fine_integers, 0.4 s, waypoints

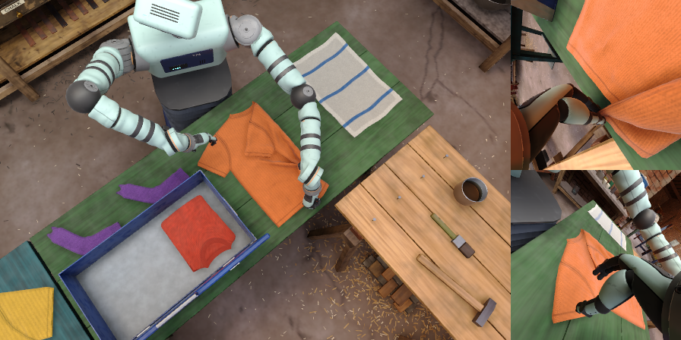R 422 -26 127, 0 0 -100, -21 98 0, 55, tips 13 5 105, 18 73 106, 4 73 106. L 711 339 28, 3 61 -79, -62 64 46, 0, tips 11 -36 105, 17 -46 106, 4 -38 104. Base. Camera 977 -9 1470, -29 10 -95, 27 96 2
42225,-2572,12708,3269,-31199,51,5528,1278,535,10461,1775,7327,10553,376,7318,10550,71144,33895,2836,-8905,26231,8719,0,1133,-3589,10544,1660,-4567,10640,381,-3849,10381,0,0,0

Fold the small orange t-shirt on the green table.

42263,-2579,12772,3269,-31199,60,5572,1293,500,10460,1770,7348,10552,371,7396,10551,71282,33648,2636,-8902,26229,8710,18,1447,-5534,9787,1650,-3003,10022,390,-3780,10317,25,-76,-1
